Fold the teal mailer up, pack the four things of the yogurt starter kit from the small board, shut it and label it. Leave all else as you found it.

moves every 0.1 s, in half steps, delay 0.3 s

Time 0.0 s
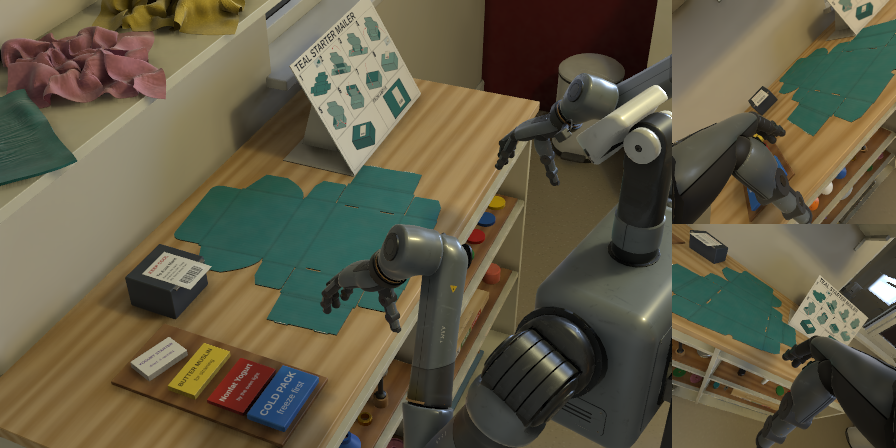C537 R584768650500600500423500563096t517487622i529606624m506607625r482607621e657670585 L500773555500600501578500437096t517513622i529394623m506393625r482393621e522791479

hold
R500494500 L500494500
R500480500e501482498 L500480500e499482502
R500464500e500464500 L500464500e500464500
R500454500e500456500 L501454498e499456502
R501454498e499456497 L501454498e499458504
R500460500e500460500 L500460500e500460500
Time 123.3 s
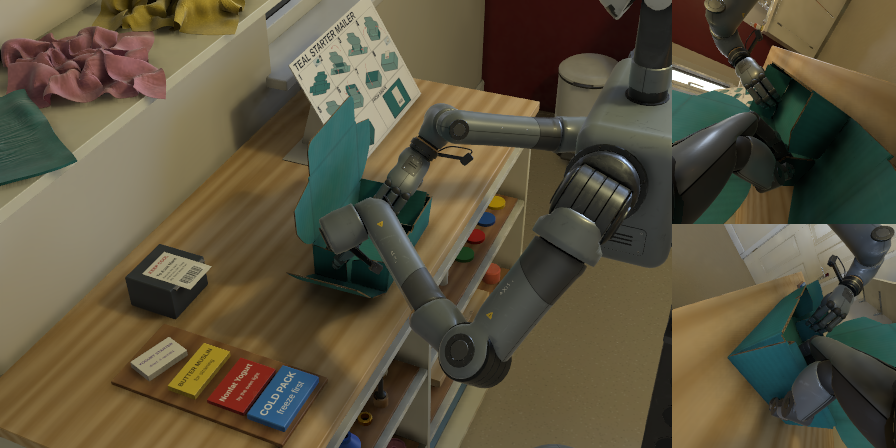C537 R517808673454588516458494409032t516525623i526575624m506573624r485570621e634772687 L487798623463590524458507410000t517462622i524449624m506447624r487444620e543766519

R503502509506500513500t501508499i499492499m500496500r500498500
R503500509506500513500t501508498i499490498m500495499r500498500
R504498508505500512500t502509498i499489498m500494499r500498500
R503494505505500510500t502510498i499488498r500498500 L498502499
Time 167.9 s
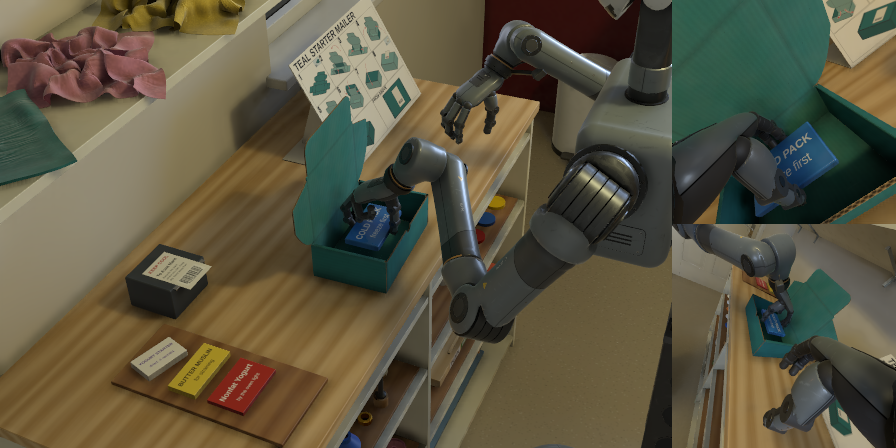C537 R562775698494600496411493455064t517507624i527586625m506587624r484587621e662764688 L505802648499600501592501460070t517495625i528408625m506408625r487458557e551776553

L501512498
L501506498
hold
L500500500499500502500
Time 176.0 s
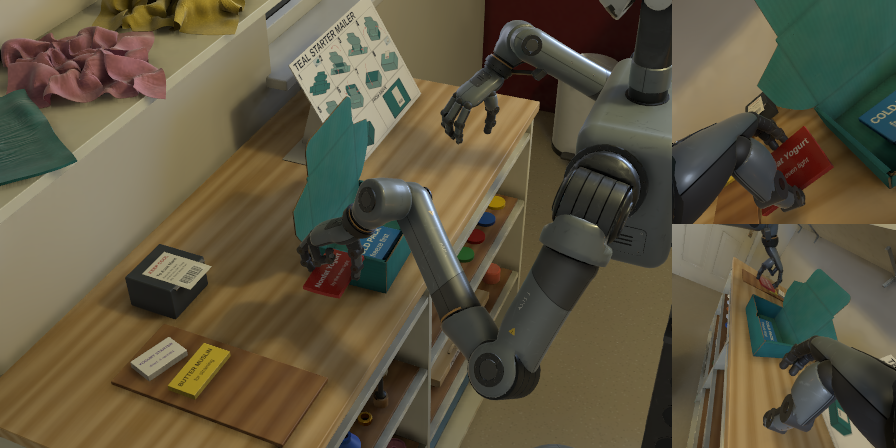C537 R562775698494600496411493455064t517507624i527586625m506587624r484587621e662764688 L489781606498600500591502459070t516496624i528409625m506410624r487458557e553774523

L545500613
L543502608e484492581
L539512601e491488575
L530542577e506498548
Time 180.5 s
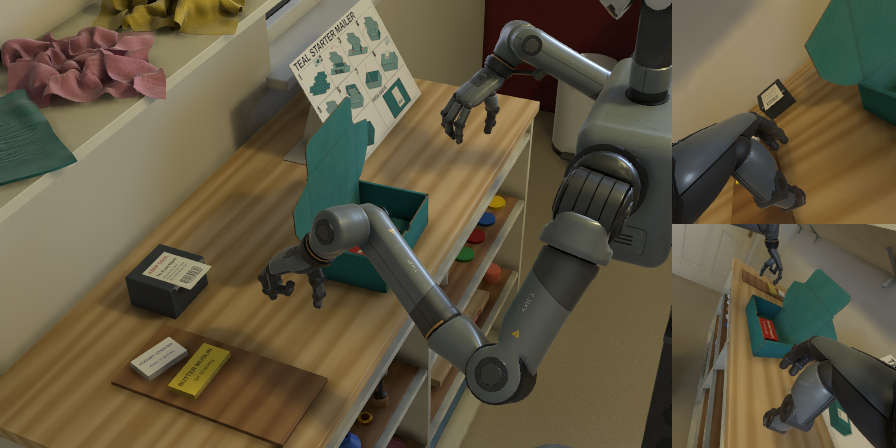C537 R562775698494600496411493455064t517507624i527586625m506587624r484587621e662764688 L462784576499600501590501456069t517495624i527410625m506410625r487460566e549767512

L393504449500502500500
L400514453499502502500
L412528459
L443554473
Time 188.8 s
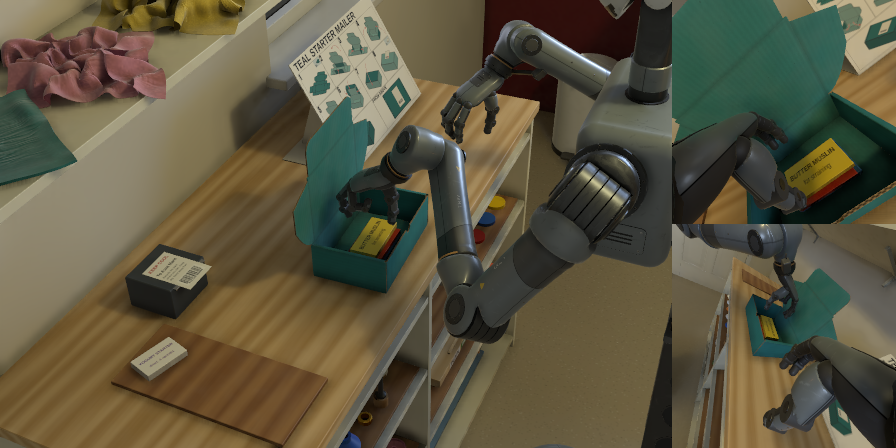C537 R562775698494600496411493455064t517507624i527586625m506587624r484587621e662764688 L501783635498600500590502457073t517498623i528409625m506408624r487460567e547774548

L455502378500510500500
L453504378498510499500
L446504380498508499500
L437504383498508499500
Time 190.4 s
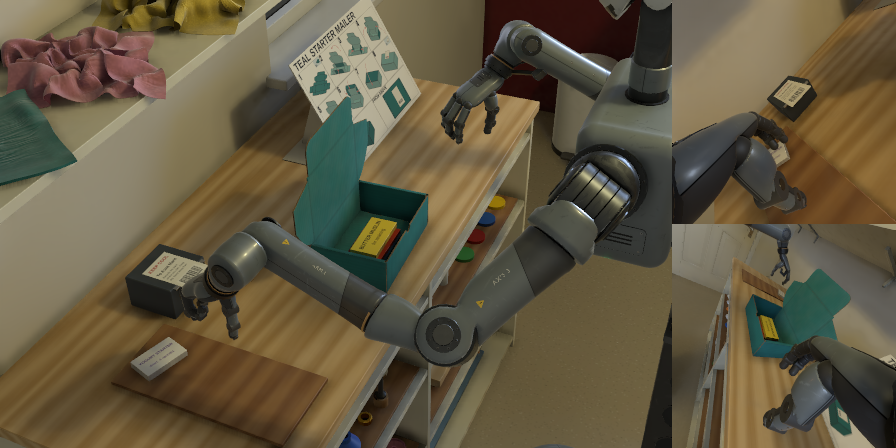C537 R562775698494600496411493455064t517507624i527586625m506587624r484587621e662764688 L425785562500600501573501432073t517498623i528409625m506408624r487460567e528750520

L495552496
hold
L501502503499500502500
hold
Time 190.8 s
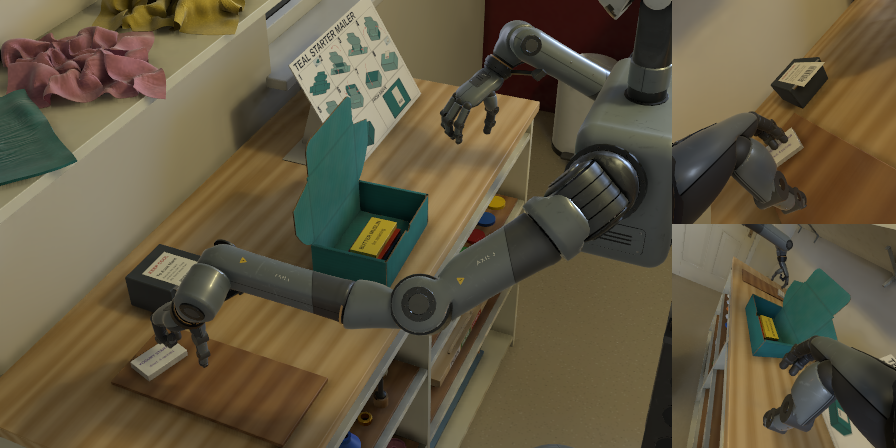C537 R562775698494600496411493455064t517507624i527586625m506587624r484587621e662764688 L419796559500600501572501431073t517498623i528409625m506408624r487460567e523747528

B501500500
L500500500 B510500500
B524500500
B536500499
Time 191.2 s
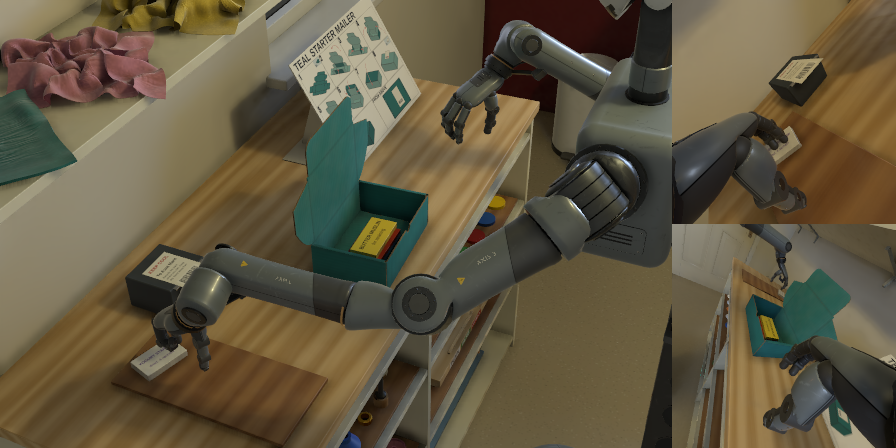C537 R562775698494600496411493455064t517507624i527586625m506587624r484587621e662764688 L419796560499600501572501431073t517498623i528409625m506408624r487460567e523747528

B538500498
B531500498
B515500499
hold
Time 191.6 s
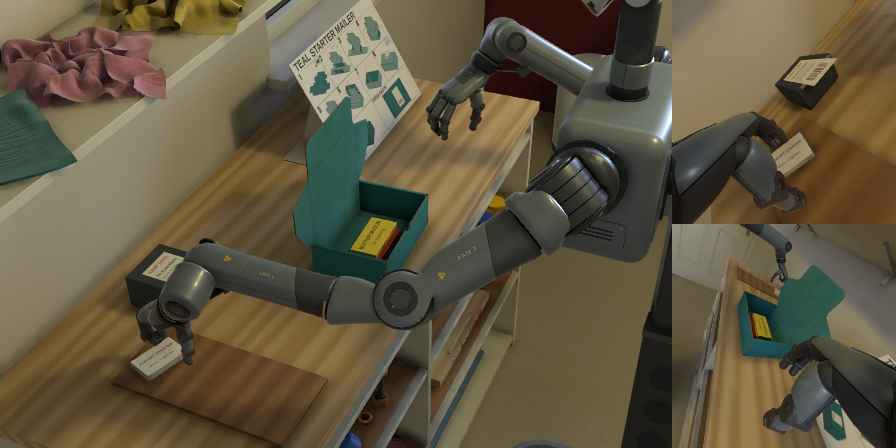C537 R547775705494600496411493455064t517507624i527586625m506587624r484587621e650764694 L405797567499600501572501431073t517498623i528409625m506408624r487460567e511747533

hold
hold
hold
hold
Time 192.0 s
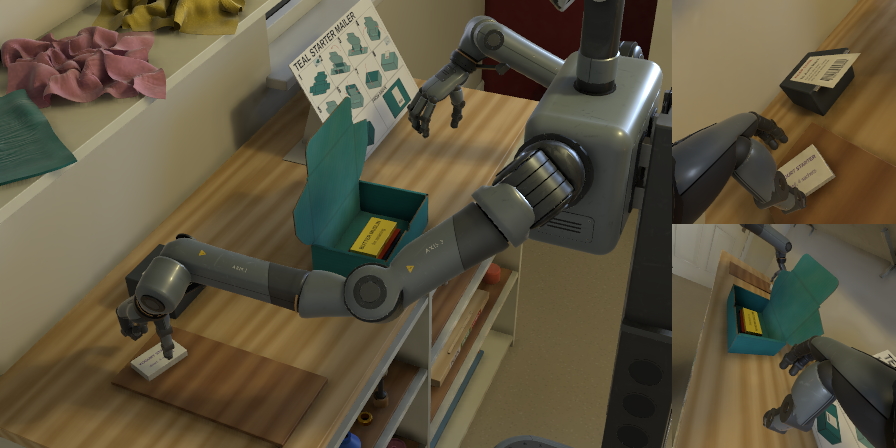C537 R548774705493600496411492455064t517507624i527586625m506587624r484587621e647764695 L404795567499600501572502431073t517498623i528409625m506408624r487460567e508747535

hold
hold
hold
hold
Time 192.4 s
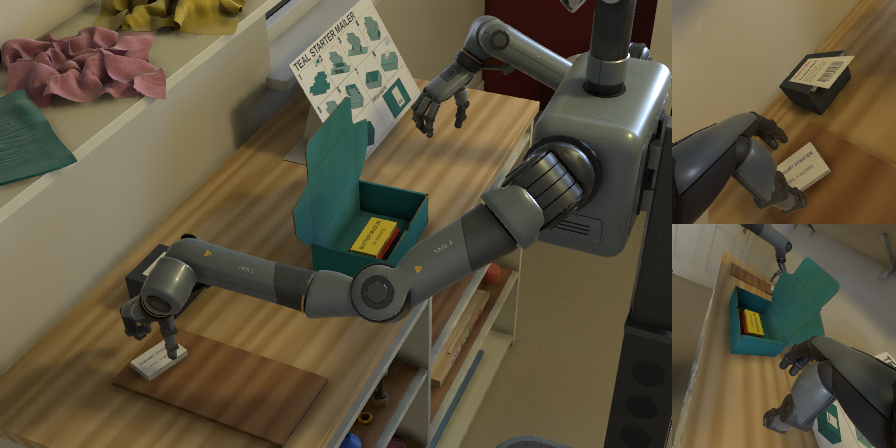C537 R546775706494600496411493455064t517507624i527586625m506587624r484587621e647764696 L403797568500600501572501431073t517498623i528409625m506408624r487460567e508747535

L499502502
L499516504500498500500
L503526503502496501500
L504530501
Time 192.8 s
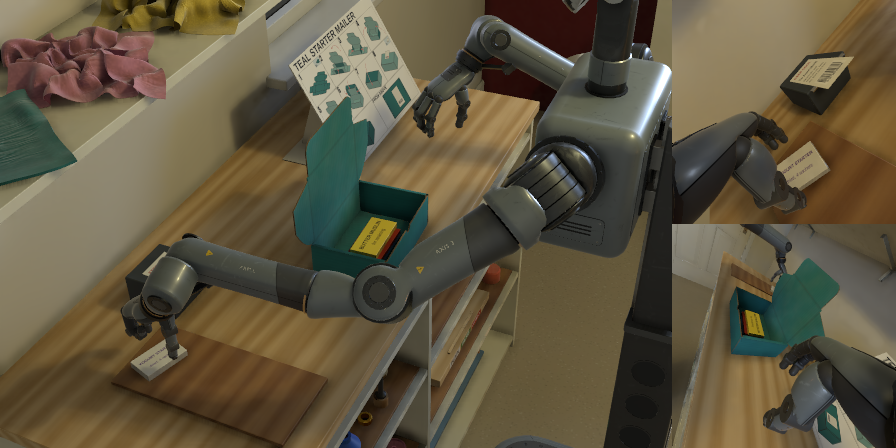C537 R547775705494600496411493455064t517507624i527586625m506587624r484587621e647764696 L404796567499600501572502431073t517498623i528409625m506408624r487460567e508747535

L503532499
L502530501
L499526502
L499518502
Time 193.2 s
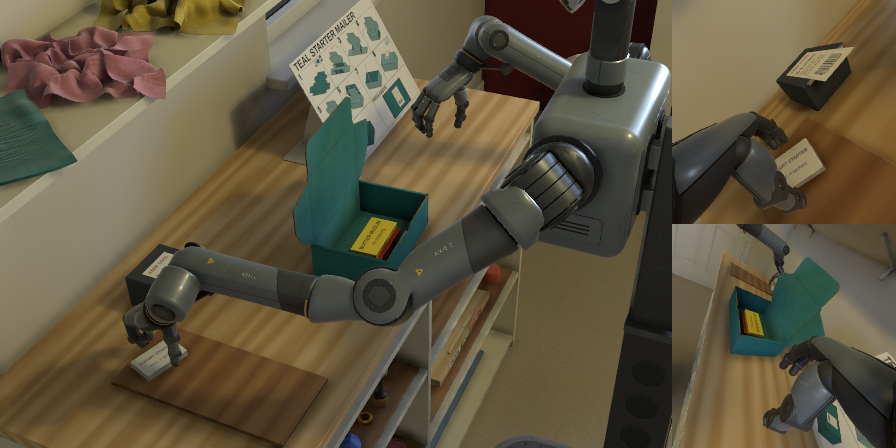C537 R547775705494600496411493455064t517507624i527586625m506587624r484587621e647764696 L404802567499600502574502432073t517498623i528409625m506408624r487460567e509749536

L500512500
L503510499
L503510499498500499500
Lm500500501
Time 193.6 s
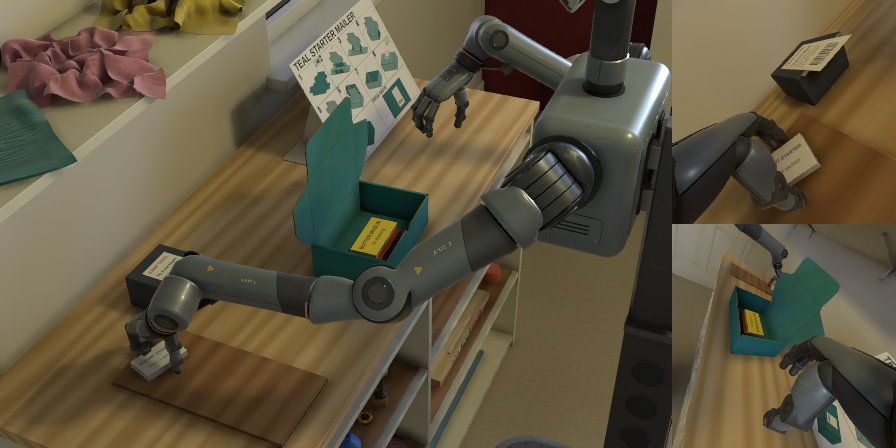C537 R547775705494600496411493455064t517507624i527586625m506587624r484587621e647764696 L404806568498600502574503432073t517498623i528409625m506409624r487460567e509749538

hold
hold
L501506498t500495500i500505500m500505500
L501504498
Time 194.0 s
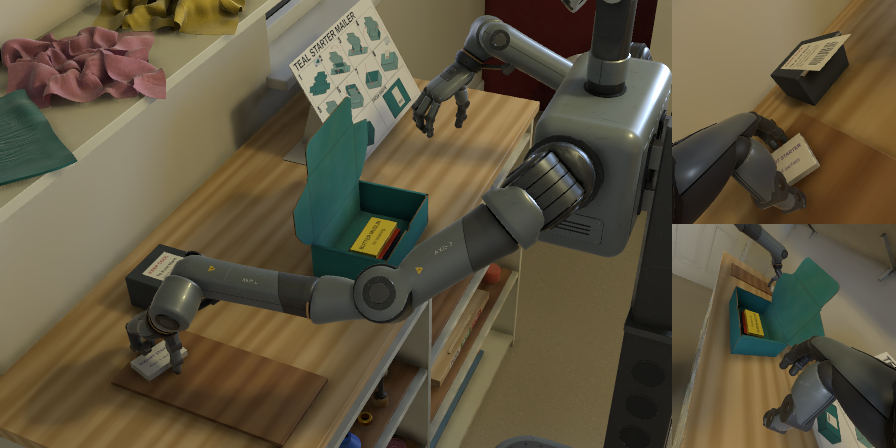C537 R547775705494600496411493455064t517507624i527586625m506587624r484587621e647764696 L404806568497600502574503432072t517498623i528409625m506409624r487460567e509750538

Lt500494500i500505500
Lt500494500i500505500m500505500
Lm500505500
Lt500495500i500505500m500505500
Lt500495500m500505500
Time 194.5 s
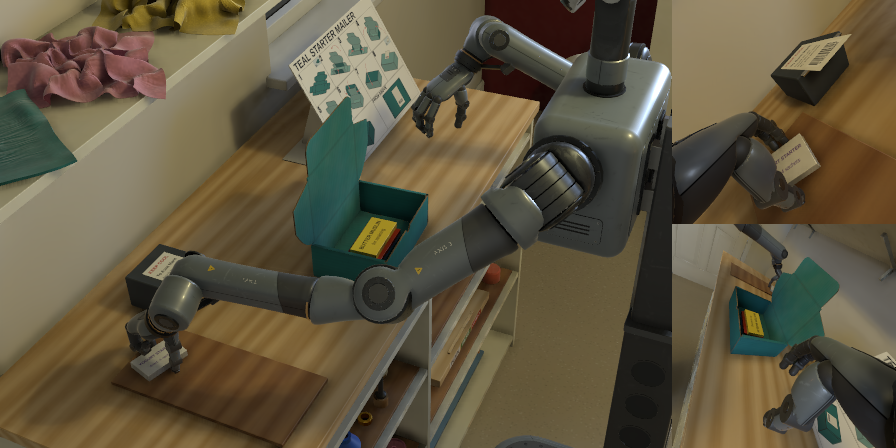C537 R547775705494600496411493455064t517507624i527586625m506587624r484587621e647764696 L404806568498600502573503432062t517492623i527414625m506413624r487460567e509749537

Lt500495500i500505500m500505500
Lt500495500m500505500
Lt500495500i500505500m500505500
Lt500501500m500499500
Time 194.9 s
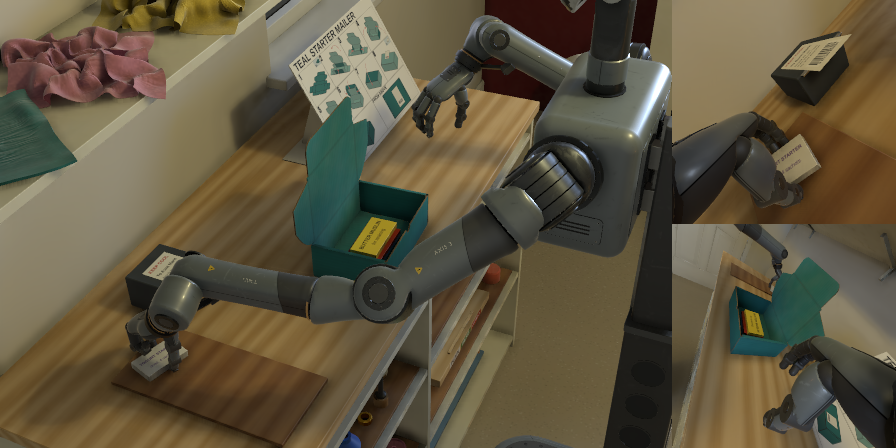C537 R547775705494600496411493455064t517507624i527586625m506587624r484587621e647764696 L404806568498600502574503432056t517489623i527416625m506418624r487460567e509749538

Li500505500m500499500
Li500505500
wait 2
Lt500499500i500505500
hold
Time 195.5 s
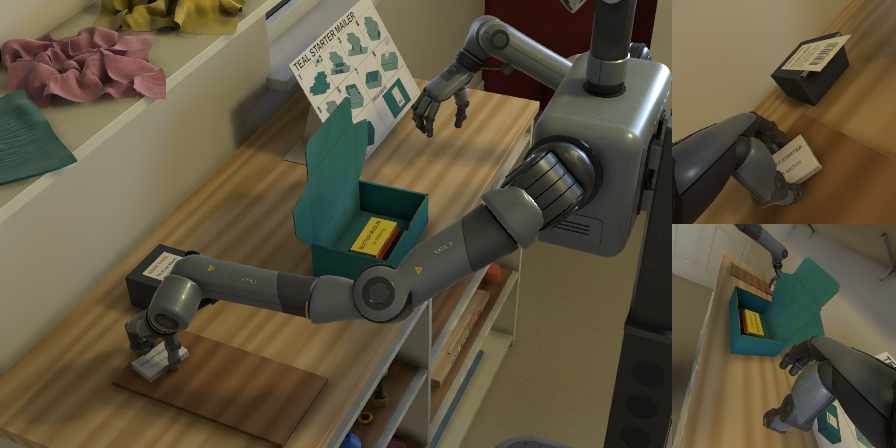C537 R547775705494600496411493455064t517507624i527586625m506587624r484587621e647764696 L404806568498600502574503432054t516490623i527419625m506419625r487460567e509749538

hold
Li500505500
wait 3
Li500501500
Lt501493500i500503500m500503500r500500499
Lt501487499i500506499m500506499r500500497
L503498499t501483498i499509498m500508498
L503462499t501485498r500500497
L505420497t501484498i499510499m500509498r500500497
L530400491r500500497
L559404485r500500497
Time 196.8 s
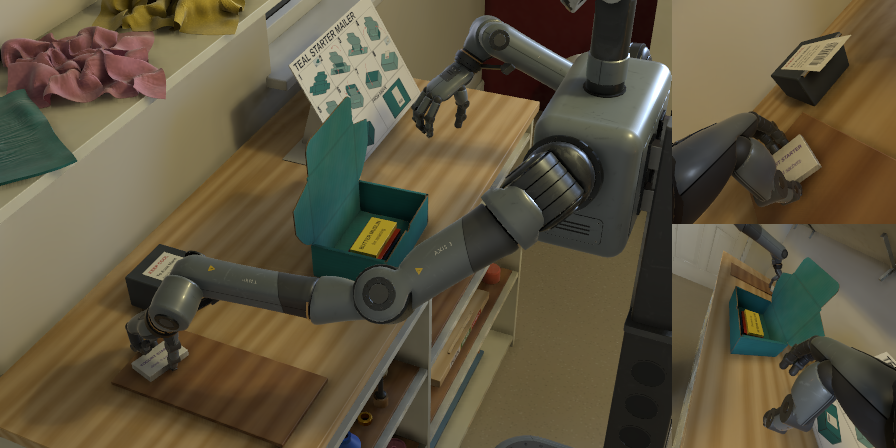C537 R546775705494600496411493455064t517507624i527586625m506587624r484587621e647764696 L404803568498600501574502432050t517487623i527421624m506420624r487460563e509750536

L576422480m500508499r500500497
L576444478
L549472486r500499498
L516492497
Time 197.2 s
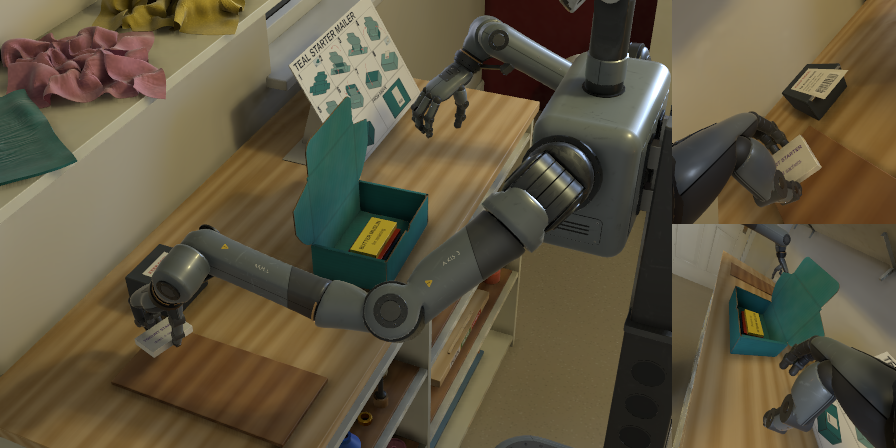C537 R547775705494600496411493455064t517507624i527586625m506587624r484587621e646764696 L415782565497600501573502432049t516487623i526421625m506421624r487460559e517752522

hold
L497502501501500498500r500499499
L500500500
hold
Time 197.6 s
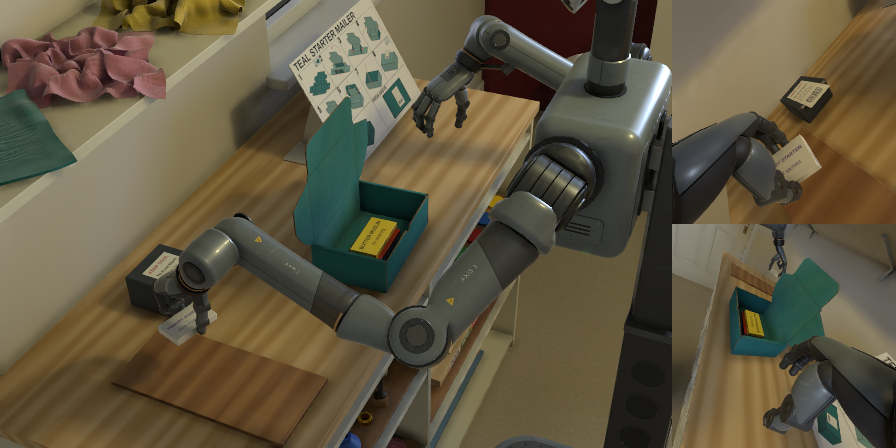C537 R547775705494600496411493455064t517507624i527586625m506587624r484587621e647764696 L421779563498600501573502432049t516487623i526421625m506421625r487459558e521753517

L503498499
hold
L500498500
hold
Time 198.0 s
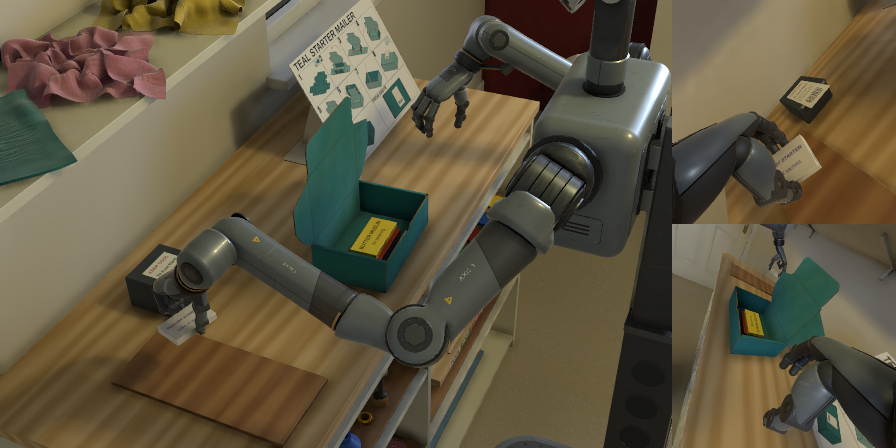C537 R547775705494600496411493455064t517507624i527586625m506587624r484587621e647764696 L421779563498600501573502432049t516487623i526421625m506421625r487458557e520753517

hold
hold
B496500501
B484500505
B468500509
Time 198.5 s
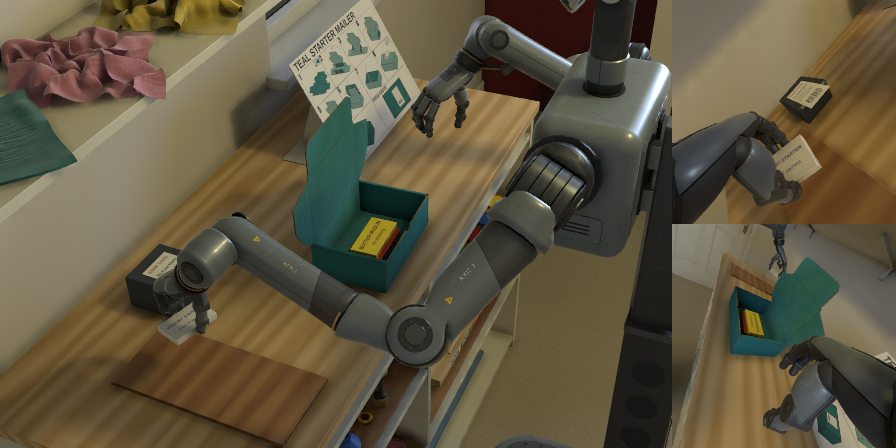C537 R547775705494600496411493455064t517507624i527586625m506587624r484587621e647764696 L421779563498600501573502432049t516487623i526421625m506421625r487458557e520753517

B456499513
B453499515
B457499513
B468500508
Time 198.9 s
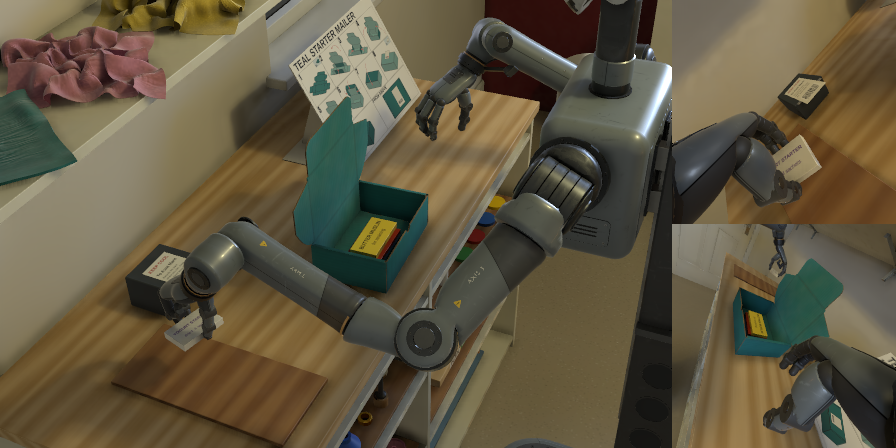C537 R554775699494600496412493453064t517507624i527586625m506587624r484587621e655764691 L432779554499600501575501434049t516487623i526421625m506421625r487458557e533753509

L489508507 B484500503
hold
hold
hold
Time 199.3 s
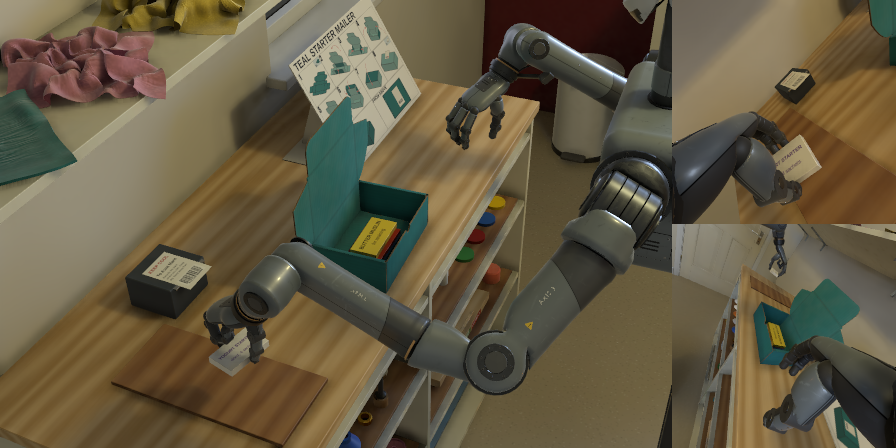C537 R566774690493600496414492450064t517507624i527586625m506587624r484587621e665764686 L448778541498600501577503436049t516487623i526421625m506421625r487458557e549753501

hold
hold
hold
hold
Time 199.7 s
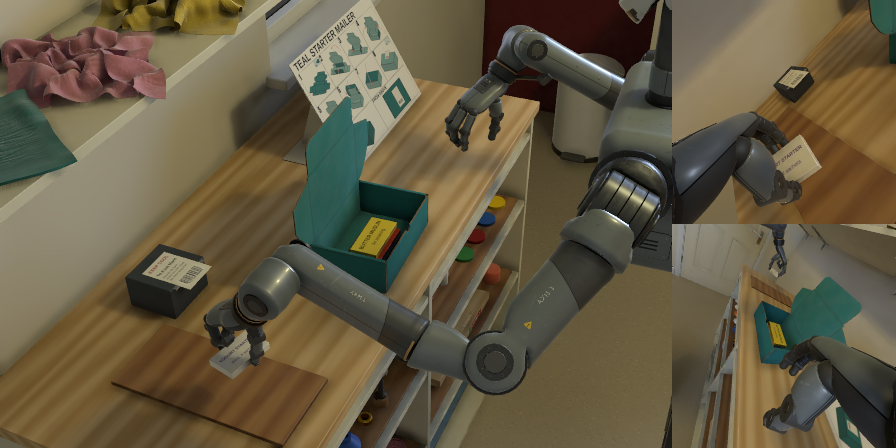C537 R564775691494600496413493450064t517507624i527586625m506587624r484587621e665764686 L446779542499600501577502436049t516487623i526421625m506421625r487458557e548753501

hold
hold
L524500529500498500500
L549500558500494500500
